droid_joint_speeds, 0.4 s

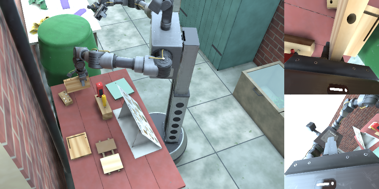R joints 65 61 -62 85 -41 94 99, 462 -316 465, -40 88 26, 57 46 -68, 0. L joints 91 -4 -122 60 -62 16 2, 601 46 133, 0 0 -100, 41 -91 1, 15. Torso joints 836. Base. Camera 205 1390 1576, -2 -66 -75, -100 -2 4

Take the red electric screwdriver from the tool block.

[0.00, 0.01, -0.01, 0.00, 0.01, 0.01, 0.00, 1.00, 0.01, 0.01, 0.01, 0.03, -0.01, -0.02, 0.01, 1.00, 0.000, 0.000, 0.000, 0.417]
